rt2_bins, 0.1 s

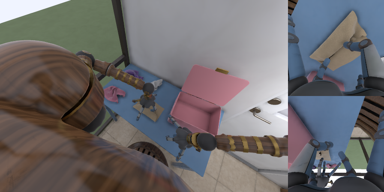R 325 -40 899, 0 42 -91, -71 64 29, 32, tips 0 -26 179, 146 0 157, 0 26 179, -145 0 159. L 436 248 850, 0 0 -100, 0 100 0, 72, tips 0 46 179, 146 0 158, 0 -46 179, -145 0 158. Base. Head 35 58. Camera 92 41 1685, 43 30 -85, 57 -82 0

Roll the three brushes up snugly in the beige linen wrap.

0 128 128 128 128 128 128 213 128 128 128 128 128 128 128 128 128 128 128 128 123 128 127 128 128 128 161 128 128 128 128 128 128 128 128 128 128 128 128 128 128 128 128 128
